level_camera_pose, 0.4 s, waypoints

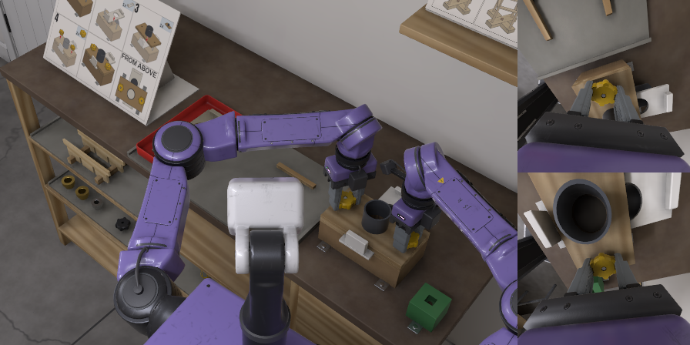R 308 1103 853, 0 100 0, 71 0 70, 40. L 190 1102 954, -1 100 0, 94 1 34, 40. Base. Camera 1199, 1 73 68, 100 -1 0
R577776463500600500571500570040 L548776489499600500594501534040 B500500500

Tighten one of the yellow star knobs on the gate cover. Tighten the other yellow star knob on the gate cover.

R577776463500600500595500468030 L548776489500600501574500433030
